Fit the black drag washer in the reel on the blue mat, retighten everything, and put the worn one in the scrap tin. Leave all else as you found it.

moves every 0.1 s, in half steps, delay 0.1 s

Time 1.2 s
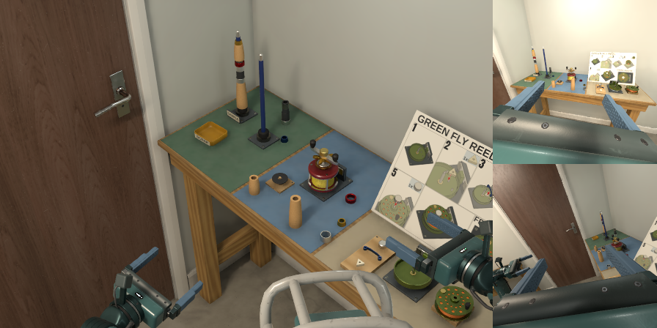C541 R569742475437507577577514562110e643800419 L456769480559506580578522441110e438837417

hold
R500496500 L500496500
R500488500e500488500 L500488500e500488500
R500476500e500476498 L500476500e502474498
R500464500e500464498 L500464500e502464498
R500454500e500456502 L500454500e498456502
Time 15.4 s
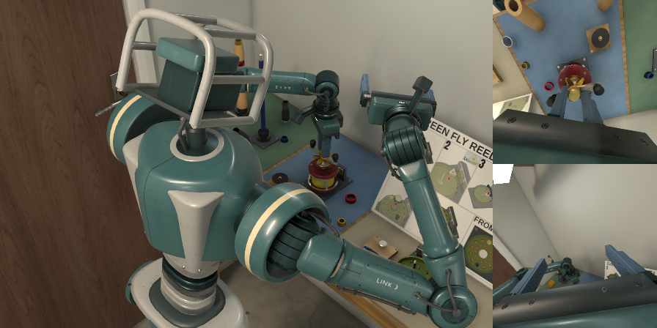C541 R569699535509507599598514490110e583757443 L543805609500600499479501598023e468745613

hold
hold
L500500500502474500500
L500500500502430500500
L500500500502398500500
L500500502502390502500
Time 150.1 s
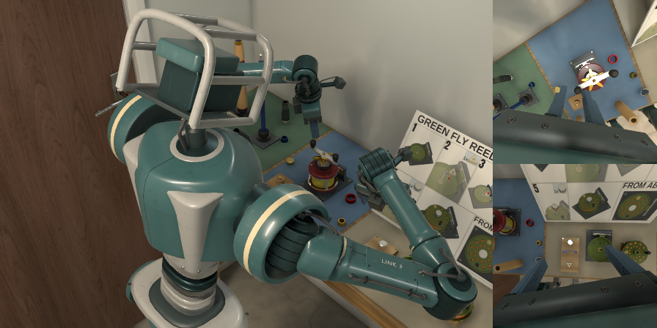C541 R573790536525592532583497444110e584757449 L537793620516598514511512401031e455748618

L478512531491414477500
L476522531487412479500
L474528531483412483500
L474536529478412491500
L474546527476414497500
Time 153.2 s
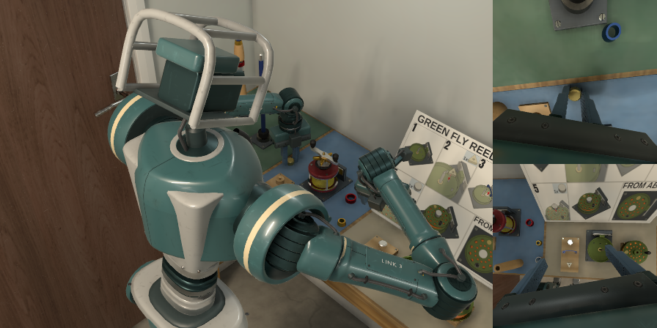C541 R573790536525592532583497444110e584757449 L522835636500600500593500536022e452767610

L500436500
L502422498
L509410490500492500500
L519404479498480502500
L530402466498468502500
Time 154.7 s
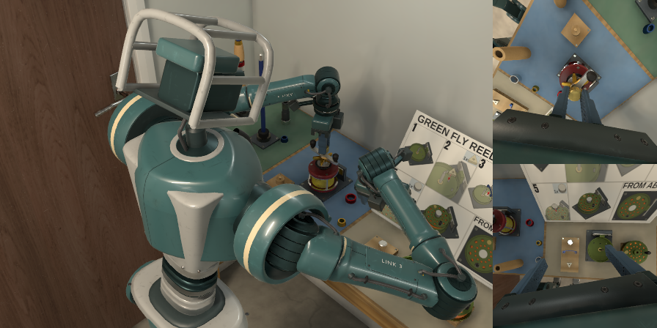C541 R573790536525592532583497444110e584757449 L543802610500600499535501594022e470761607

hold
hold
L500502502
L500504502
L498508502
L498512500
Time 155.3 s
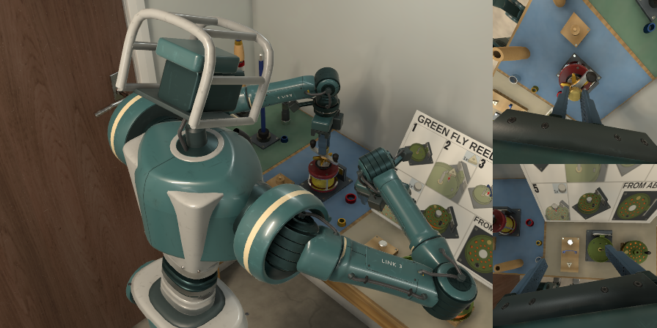C541 R573790536525592532583497444110e584757449 L544803610500600500536500593022e469762607

L500510500
hold
hold
L502502500500546500500
L502502500500592498500
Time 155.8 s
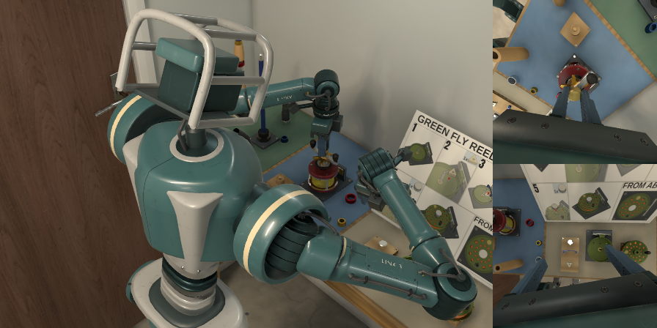C541 R573790536525592532583497444110e584757449 L543804610500600500536500593022e469762607

L502502500500610498500
L502500498498612498500
L502500498498614498500
L502500498498614498500
L502500498500614498500
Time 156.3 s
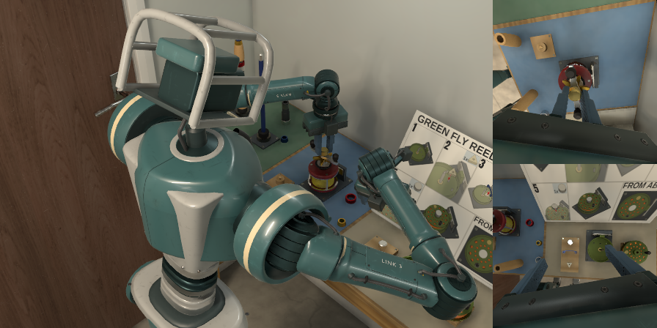C541 R573790536525592532583497444110e584757449 L543804610500600500597500525022e469758609

L500500498498612498500
L500500498498612498500
L500500498498612500500
L500500498498614500500
L500500498498614498500
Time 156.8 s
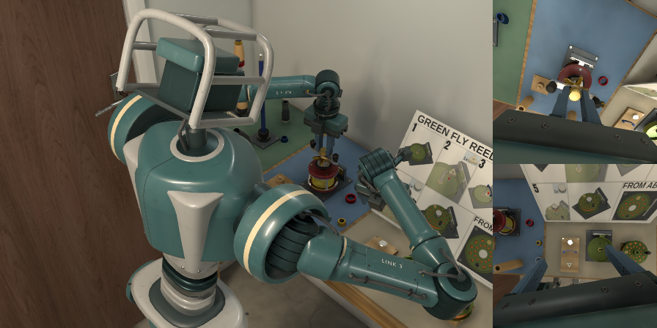C541 R573790536525592532583497444110e584757449 L544804610500600500570500429022e469753611

L498500500498612498500
L498500500498614500500
L498500500498612500500
L498500502498612500500
L498500502498612500500
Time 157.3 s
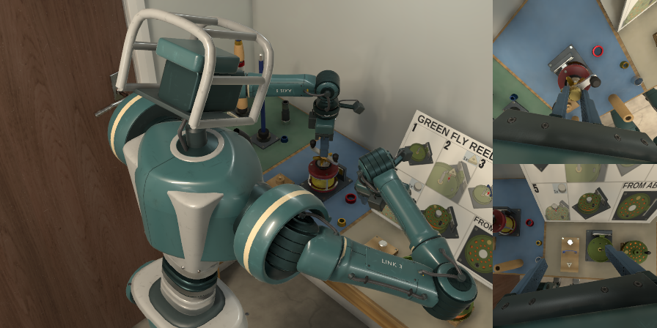C541 R573790536525592532583497444110e584757449 L544804609500600501473501404022e468750612

L498500502498612500500
L500500502498612500500
L500500502500612500500
L500500504500612500500
L500500504500612500500
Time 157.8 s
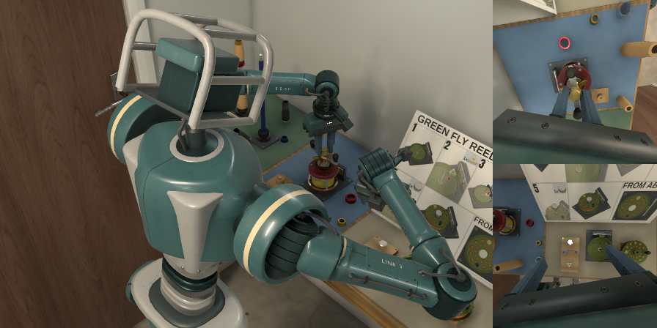C541 R573790536525592532583497444110e584757449 L544804609500600500403500475022e468747613

L500500504500612500500
L502500504500612498500
L502500504498612498500
L502500502498606498500
L502500502500568498500
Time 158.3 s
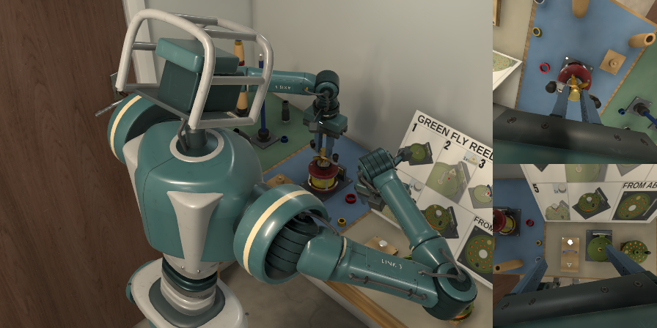C541 R573790536525592532583497444110e584757449 L543805609500600500429500571022e469745614

hold
L504500502500504500500
hold
hold
L504500502500498498510
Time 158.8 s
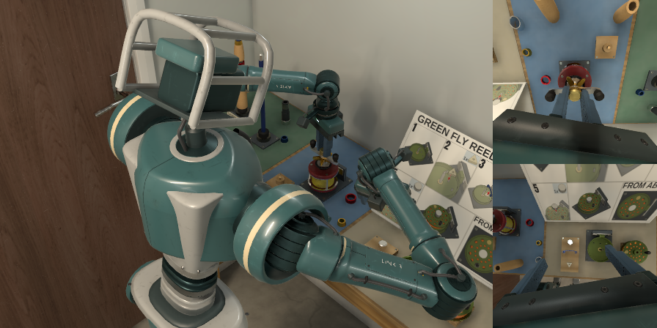C541 R573790536525592532583497444110e584757449 L543805609499600500454500589022e469744614

L504500502500498498509
hold
hold
L500500500502492500500
L500500500502454500500
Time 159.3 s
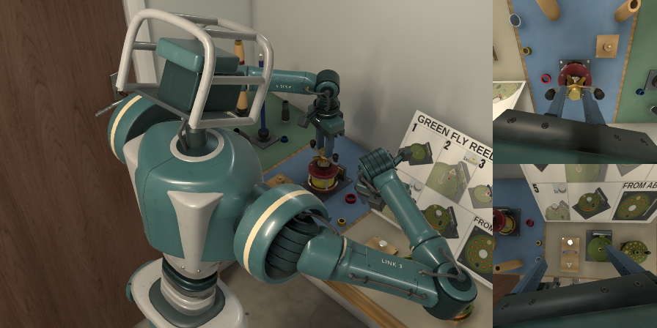C541 R573790536525592532583497444110e584757449 L544805610500600500453500589031e469744614

L500500498500412500500
L500500500500392500500
L500500500500388502500
L500500500502388502500
L500500500502386500500
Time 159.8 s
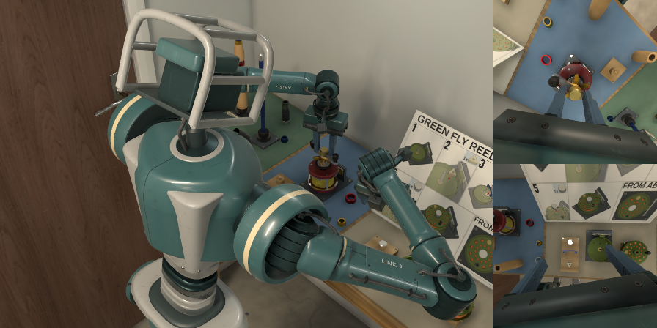C541 R573790536525592532583497444110e584757449 L544805610500600500406500534031e469746614

L500500500502388500500
L498500500500386500500
L500500500500388500500
L500500500500388502500e498514496
L500500500502388502500
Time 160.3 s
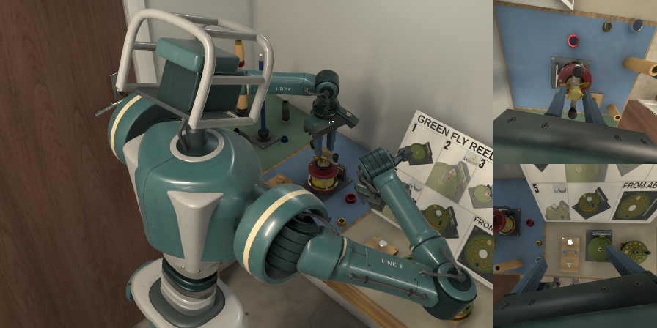C541 R573790536525592532583497444110e584757449 L544804610500600500424500435031e468748613

L500502500502388502500
L500500500502386500500
L500500500502388500500
L500500500500388500500
L500500500500386500500
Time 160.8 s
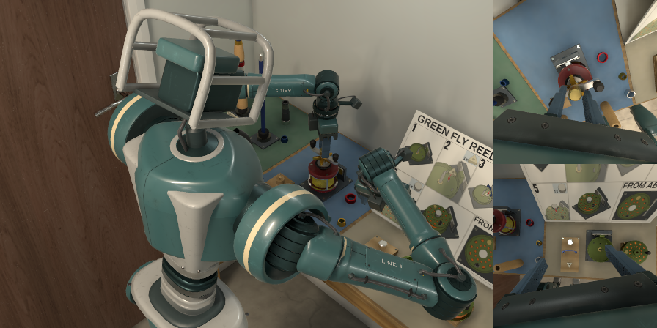C541 R573790536525592532583497444110e584757449 L544804610500600500518500402031e468751612

L500500500502386502500
L500500498502388502500
L500500500500386502500e503522490
L500500500500388500500
L500502500502388502500
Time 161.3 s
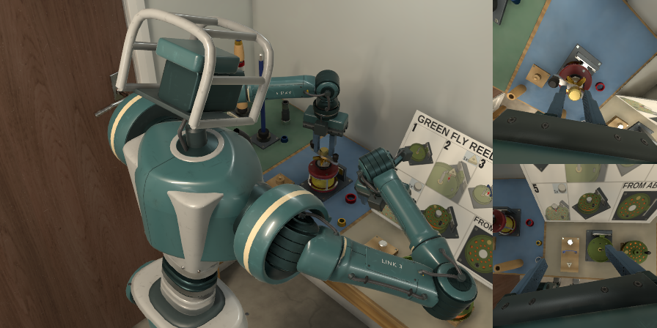C541 R573790536525592532583497444110e584757449 L544804610500600500594500467031e469755611

L500500500502388502500
L500500500502386502500
L500500500502394500500
L500502500500434500500
L500500500500476500500
